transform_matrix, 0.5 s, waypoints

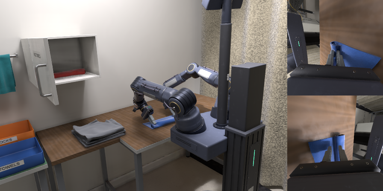R 476 -112 40, -69 -4 -73, -73 -3 69, 22. L 454 110 28, -77 -3 -64, 64 4 -77, 8. Base. Camera -726 942 665, 81 -52 -28, -55 -83 -6
right matrix: 0.047 -0.727 -0.685 0.476 -0.999 -0.032 -0.035 -0.112 0.004 0.686 -0.727 0.040; gripper: 0.022
left matrix: -0.047 0.636 -0.770 0.454 0.999 0.035 -0.032 0.110 0.007 -0.771 -0.637 0.028; gripper: 0.008
base: 0.000 0.000 0.000

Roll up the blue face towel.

right matrix: 0.047 -0.912 -0.407 0.471 -0.999 -0.041 -0.023 -0.112 0.004 0.408 -0.913 0.067
left matrix: -0.047 0.639 -0.768 0.454 0.999 0.035 -0.032 0.110 0.007 -0.769 -0.640 0.028; gripper: 0.007
base: 0.000 0.000 0.001
